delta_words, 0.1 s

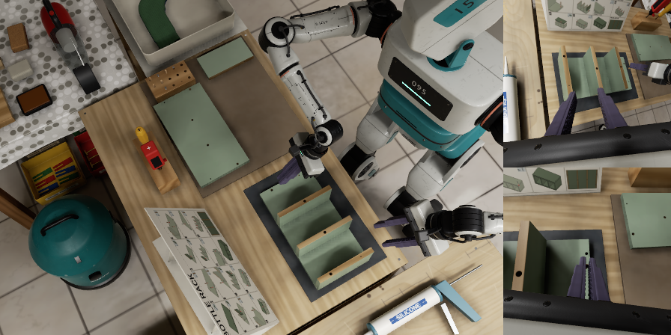R 22 1545 617, -48 86 -17, -32 0 95, 6. L 280 1384 392, -56 82 13, -40 -40 82, 43. Base. Camera 1628, -4 92 39, 100 5 0

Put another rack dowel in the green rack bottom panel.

R left 9 down 3 near 3 close 6 L right 0 B500500500
